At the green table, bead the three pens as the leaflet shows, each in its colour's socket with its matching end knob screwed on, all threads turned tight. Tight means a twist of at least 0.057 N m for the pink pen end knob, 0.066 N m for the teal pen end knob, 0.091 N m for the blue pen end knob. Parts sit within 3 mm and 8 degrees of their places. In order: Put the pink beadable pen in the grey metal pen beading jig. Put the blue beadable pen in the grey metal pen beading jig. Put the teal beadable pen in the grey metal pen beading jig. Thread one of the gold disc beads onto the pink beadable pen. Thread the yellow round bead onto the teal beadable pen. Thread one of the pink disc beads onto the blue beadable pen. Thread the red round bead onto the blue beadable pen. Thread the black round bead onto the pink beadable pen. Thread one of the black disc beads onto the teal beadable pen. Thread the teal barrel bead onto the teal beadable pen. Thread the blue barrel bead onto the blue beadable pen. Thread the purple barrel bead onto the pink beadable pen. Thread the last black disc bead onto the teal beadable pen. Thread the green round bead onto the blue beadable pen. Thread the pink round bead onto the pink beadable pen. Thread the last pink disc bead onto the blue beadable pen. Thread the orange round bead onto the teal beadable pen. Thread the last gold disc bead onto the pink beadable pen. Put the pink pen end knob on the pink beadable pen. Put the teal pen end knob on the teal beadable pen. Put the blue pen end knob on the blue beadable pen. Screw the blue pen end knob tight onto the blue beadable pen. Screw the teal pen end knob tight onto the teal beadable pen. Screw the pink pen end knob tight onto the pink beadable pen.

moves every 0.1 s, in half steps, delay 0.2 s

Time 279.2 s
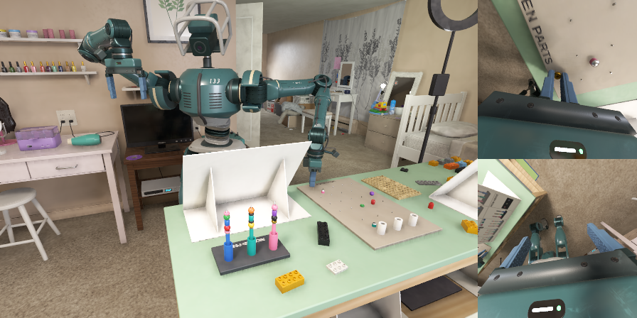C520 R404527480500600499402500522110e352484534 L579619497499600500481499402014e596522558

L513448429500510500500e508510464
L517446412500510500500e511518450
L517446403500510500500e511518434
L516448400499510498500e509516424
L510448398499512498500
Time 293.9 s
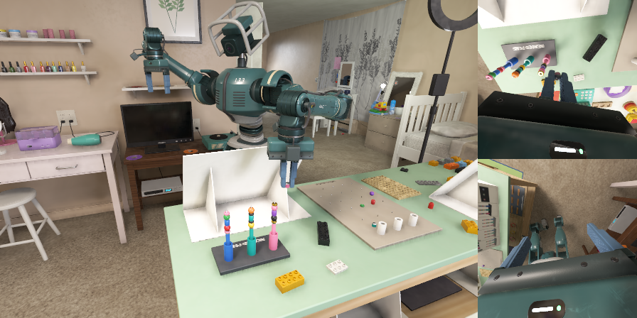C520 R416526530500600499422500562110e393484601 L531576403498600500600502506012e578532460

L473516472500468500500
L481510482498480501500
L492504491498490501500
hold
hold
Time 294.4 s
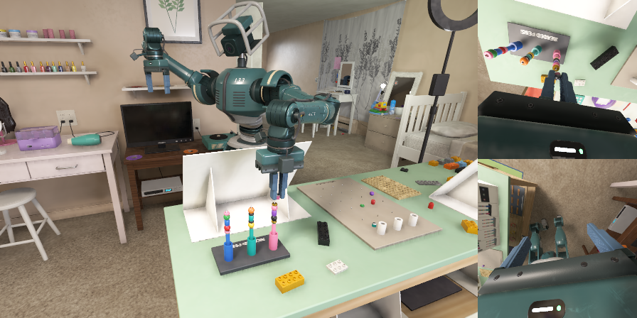C520 R416527530500600500422500562110e393484601 L524581397498600500595502532012e570534457

hold
L499502503
L498504505
L497504508
L496506511
L497508508
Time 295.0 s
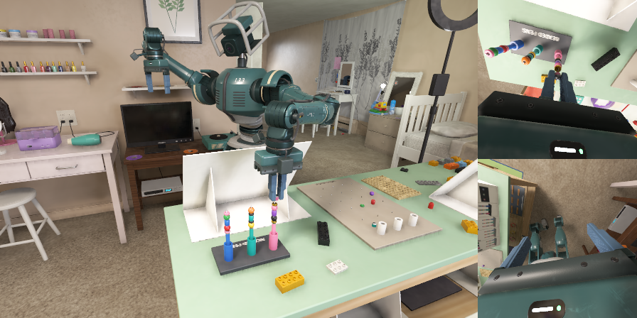C520 R416527530500600500422500562110e393484601 L524581397498600500595502532012e570534457

L499510503
L500510500
L500510500
L500508500
hold
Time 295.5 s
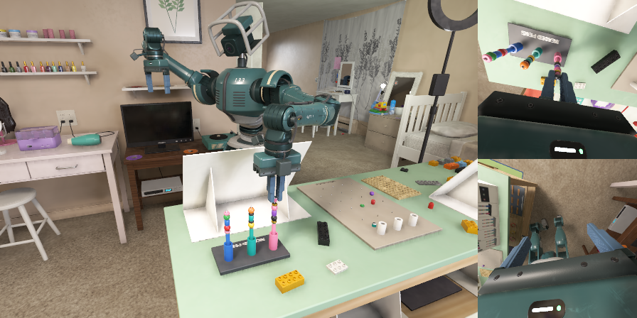C520 R416527530500600500422500562110e393484601 L523583398498600500595502532012e571535457

hold
L498500501500526500500
L498500501500554500500
L500502500500580500500
L500502500500600500500
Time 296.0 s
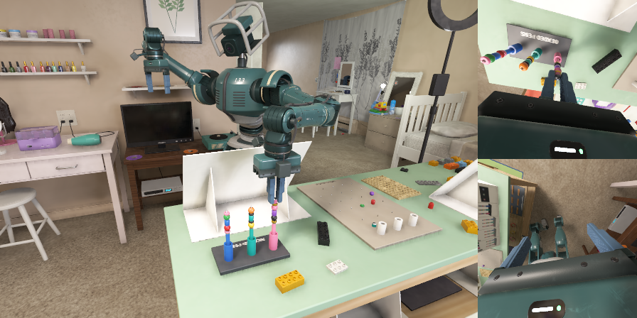C520 R416527530500600500422500562110e393484601 L523584399499600500599501514012e571535457

L499500498500610500500e500494500
L497500499500612500500
L500502500500612500500
L500502500500610500500
L500500500501610502500
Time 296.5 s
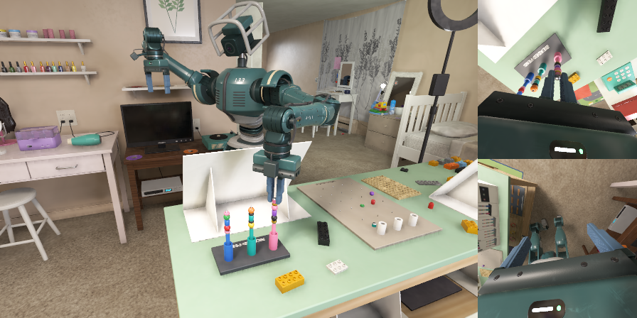C520 R416527530500600500422500562110e393484601 L523584398499600500574501433012e571535457

L500502500501612502500e502492499
L500502500500612500500
L500500500500610500500
L500500500500610500500
L500500500498612501500
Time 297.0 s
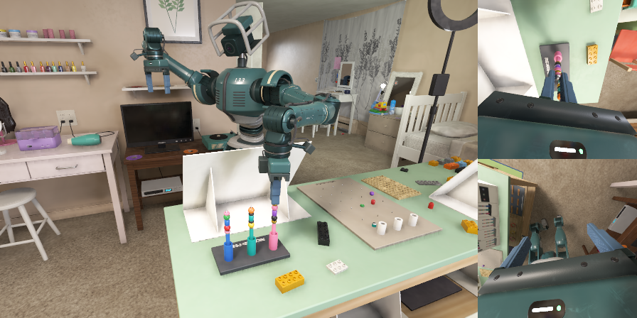C520 R416527530500600500422500562110e393484601 L523584399499600500480500402012e571534457

L500500500498612501500
L499500498498612501500
L499500498498612501500e502494499
L499500498498608501500
L500500500499590503500
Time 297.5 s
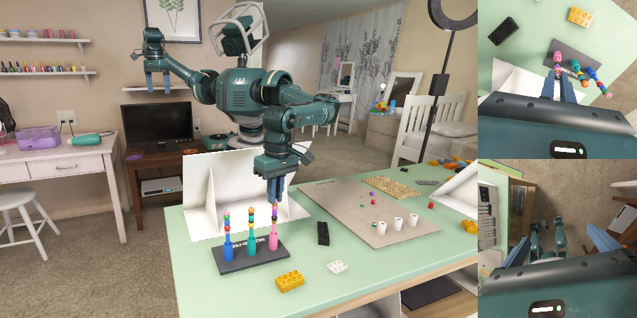C520 R416526530500600500422500562110e393484601 L523584399499600500406499467012e571534457

L500500500501568502500
L498500501500538500500
hold
hold
L500500500501500502500
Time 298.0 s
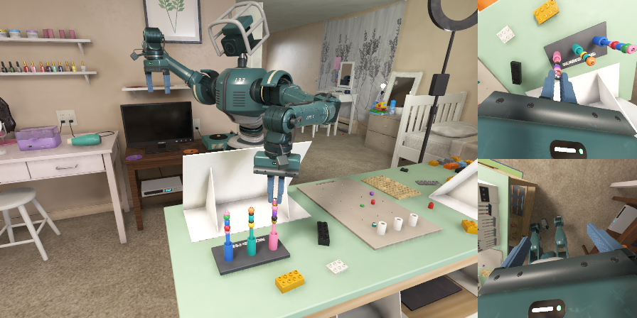C520 R416526530500600500422500562110e393484601 L523584399499600500404499528012e571533457

hold
hold
L498500501500500500512
hold
hold
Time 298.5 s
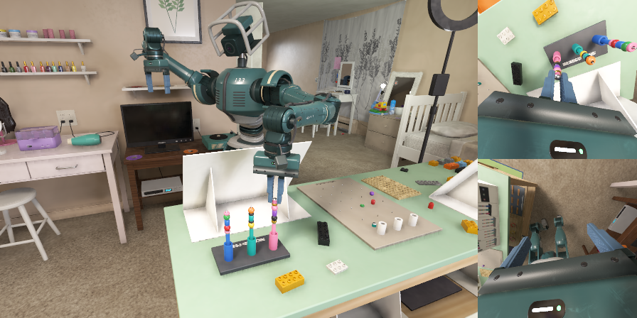C520 R416527530500600500422500562110e393484601 L523584399499600500404499528012e571533457

hold
L502498499
L502486499
L502474499
L505472502500492500500
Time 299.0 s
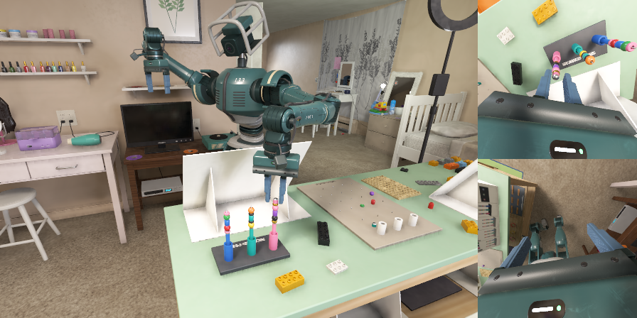C520 R416527530500600500422500562110e393484601 L523583399499600500404499528024e571533457

L512478503500480500500
L519488505500466500500
L525496509500456500500
L535504511502450499500
L542508512502448499500e538496516
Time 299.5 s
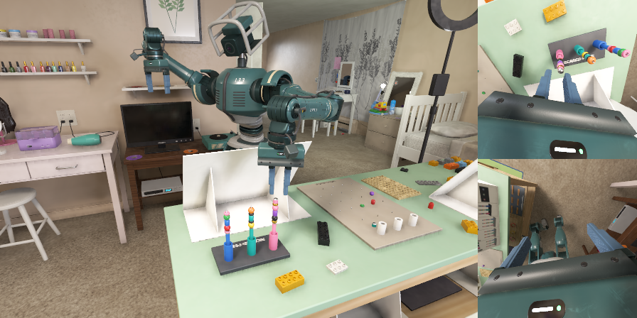C520 R416527530500600500422500562110e393484601 L527578400499600500400499505024e575532459

L552514515500448500500e545494520
L558516519500450500500
L563520519501452502500
L560522518501452502500
L555522516500452500500
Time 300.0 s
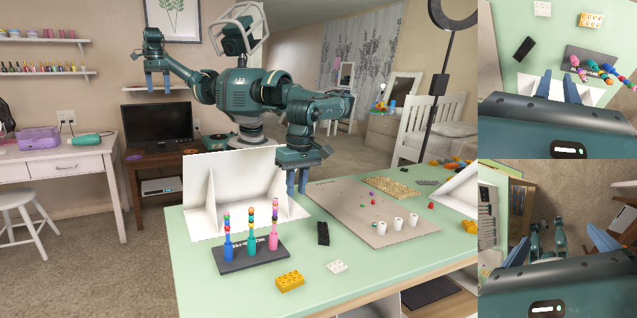C520 R416526530500600499422500562110e393484601 L541582404499600500409499459024e587531465

L550520515500450500500
L550518515502450499500
L549518514500450500500
L549520514500450500500
L548518516500448500500
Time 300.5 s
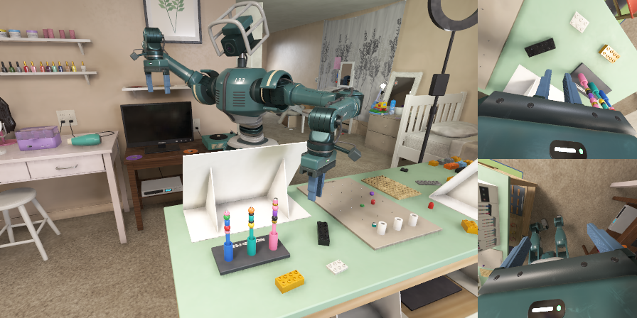C520 R416527530500600500422500562110e393484601 L555587408498600500437499422024e597530472

L548518516502448499500
L548518514500450500500
L549520514500450500500
L549518514500450500500
L549518514500448500500
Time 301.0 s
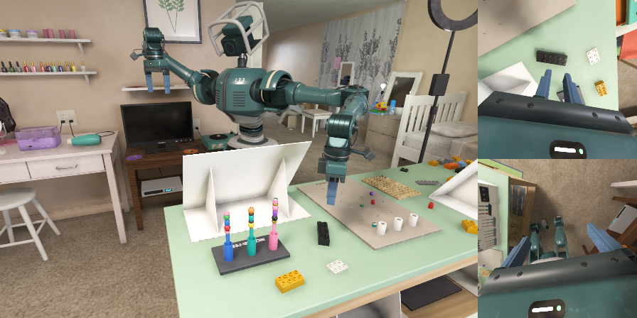C520 R416527530500600500422500562110e393484601 L568593412499600500480499402024e604528478

L548518514500448500500
L548518514500450500500
L548520516500450500500
L550520515500450500500
L550518515500450500500
